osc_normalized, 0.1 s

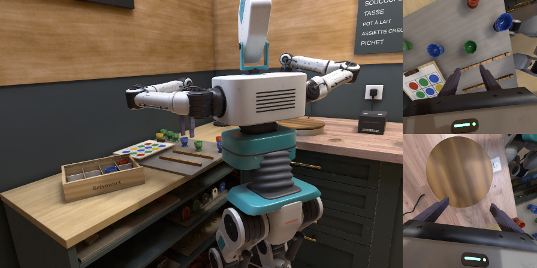R 338 -384 213, 0 0 -100, 0 100 0, 128. L 449 154 118, 0 1 -100, -93 -36 0, 59. Base. Camera -813 595 457, 90 -37 -25, -39 -92 -5

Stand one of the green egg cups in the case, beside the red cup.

[0.000, 0.000, 0.000, 0.000, 0.000, 0.000, -1.00, 0.020, -0.104, -0.026, -0.002, 0.001, -0.041, 0.08, 0.000, 0.000, 0.000]
